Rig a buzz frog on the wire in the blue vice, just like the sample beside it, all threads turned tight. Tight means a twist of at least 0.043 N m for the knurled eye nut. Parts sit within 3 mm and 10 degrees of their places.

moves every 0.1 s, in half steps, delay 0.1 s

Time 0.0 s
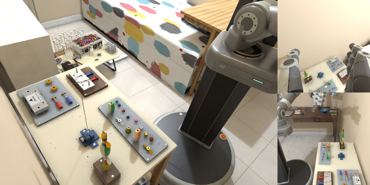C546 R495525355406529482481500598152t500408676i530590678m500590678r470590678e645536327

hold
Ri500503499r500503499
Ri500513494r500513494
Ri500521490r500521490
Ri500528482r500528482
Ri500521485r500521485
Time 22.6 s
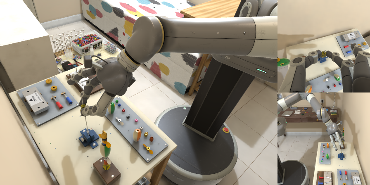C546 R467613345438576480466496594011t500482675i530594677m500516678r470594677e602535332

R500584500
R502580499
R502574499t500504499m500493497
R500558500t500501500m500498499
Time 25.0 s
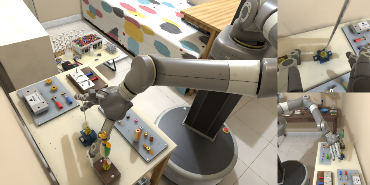C546 R467638345438576480466496594147t500414677i530619662m500584679r470619662e599554329

R512474504t500508499m500490499
R521474508t500507499m500489499
R531474511t500506500m500488500
R541480510499504498500t500507500m500488500
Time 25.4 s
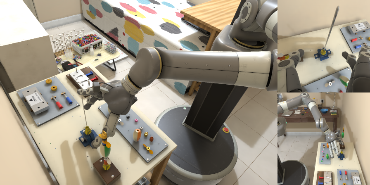C546 R471632346438576480466496594123t500424676i530619662m500570678r470619662e602549329

R547488508501506496500t500507500m500487500
R550494505503508495500t500508500m500488500
R552498504503512495500t500508499m500488500
R555502501502514493500t500508499m500488498e556484505
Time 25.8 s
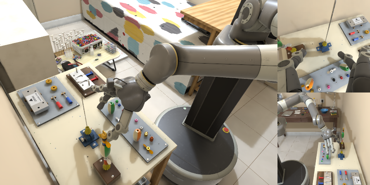C546 R482629348439578484471497596101t500431676i530619662m500556678r470619662e611544329

R556506498501514491500t500509500m500488494
R556510496503516491500t500509500m500488488
R558512496503516491500t500510500m500487484
R558510496501516491500t500510500m500488488
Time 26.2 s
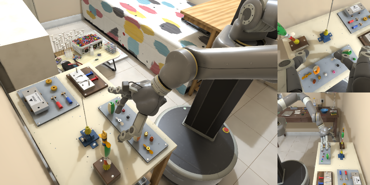C546 R494631347442581492482497598076t500441676i530619662m500540670r470619662e623540331

R558510496501516491500t500510499m500489493
R556510496501516491500t500512492m500490498
R556510496501516491500t500512488m500488499
R556512496501516491500t500512484m500495500e546506510
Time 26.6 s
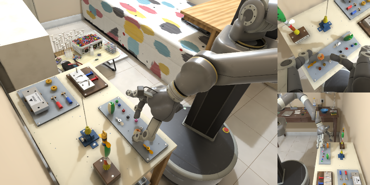C546 R507633347447585499494497600050t500454673i530619662m500527660r470619662e633537334

R554512497501516491500t500512488m500495500
R544522498502512493500t500509492m500497500
R529534499501508496500t500507497
R518540498t500506500
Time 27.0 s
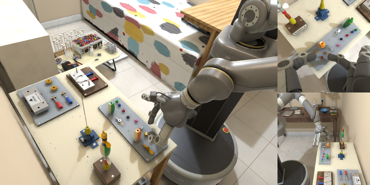C546 R518638346452587505504496600030t500467657i530619662m500521660r470619662e642539336

R514536498499504496500t500505501
R510526499t500507501
R504520501
R500514500t500505500
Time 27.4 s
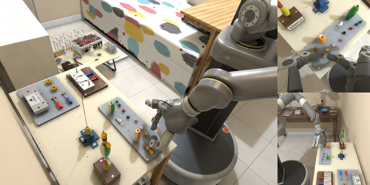C546 R521645346453588506507497600023t500473658i530619662m500519660r470619662e643543335

R498510501t500500499m500499500
Rt500501499i500504496m500496499r500504496
R500504500t500499500i500505495m500500501r500505495
Rt500502499i500505496m500498499r500505496
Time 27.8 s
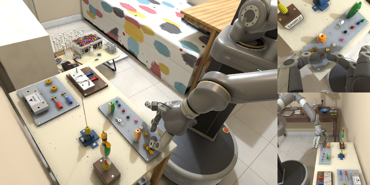C546 R521647346453588506507497600019t500476658i530619662m500518660r470619662e643544334

Rt500503500i500503497m500502500r500503497
Ri500503497m500501500r500503497
Ri500505496r500505496
Ri500503497r500503497
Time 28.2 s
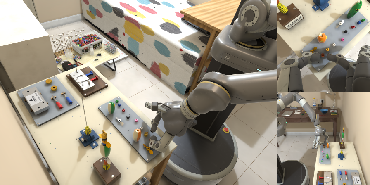C546 R521647346453588506507497600017t500478657i530618663m500518660r470618663e643545334

R500514500i500503497r500503497
R500530500t500502500i500505495m500498500r500505495
R498528501t500505500m500495500
R500514500
